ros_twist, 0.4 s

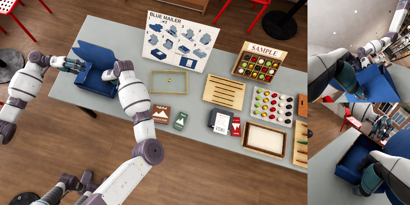R 748 -66 828, -1 -12 -99, 4 99 -12, 61, tips 22 18 153, 30 98 155, 5 99 155. L 749 132 908, 13 -83 -54, -8 53 -84, 77, tips 21 6 153, 29 -91 155, 6 -92 155. Base. Camera 377 -411 1936, 29 6 -96, 29 -96 2

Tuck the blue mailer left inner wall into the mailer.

right_twist: {linear: {x: 0.000, y: 0.000, z: 0.000}, angular: {x: 0.00, y: 0.00, z: 0.00}}
right_gripper: {position: 0.064}
right_thumb: {thumb_x: 0.000, thumb_y: 0.000, thumb_z: 0.000}
right_index: {index_x: 0.002, index_y: 0.000, index_z: 0.000}
right_middle: {middle_x: 0.003, middle_y: 0.000, middle_z: 0.000}
left_twist: {linear: {x: -0.001, y: 0.008, z: -0.012}, angular: {x: 0.00, y: 0.00, z: 0.00}}
left_gripper: {position: 0.067}
left_thumb: {thumb_x: 0.001, thumb_y: -0.023, thumb_z: 0.002}
left_index: {index_x: 0.000, index_y: 0.004, index_z: 0.000}
left_middle: {middle_x: 0.000, middle_y: -0.005, middle_z: -0.001}
cmd_vel: {linear: {x: 0.000, y: 0.000}, angular: {z: 0.000}}
